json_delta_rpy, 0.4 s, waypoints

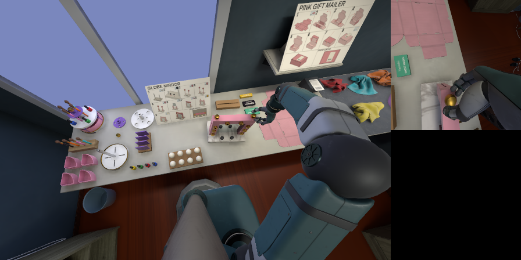R 339 523 284, -34 50 -80, 45 -66 -60, 34, tips 16 23 124, 24 72 125, 6 71 125. Base. Head 80 67. Camera -50 231 913, 7 38 -92, 99 -17 0

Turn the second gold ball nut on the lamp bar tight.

{"arm": {"position": {"x": 1.9, "y": 4.5, "z": 0.1}, "rotation": {"roll": 0.2, "pitch": -0.1, "yaw": 52.0}, "thumb": {"thumb_x": 0.0, "thumb_y": 0.2, "thumb_z": 0.0}, "index": {"index_x": 0.1, "index_y": -0.5, "index_z": 0.1}, "middle": {"middle_x": 0.0, "middle_y": -0.4, "middle_z": 0.3}}, "head": {"pan": -0.1, "tilt": 0.0}}
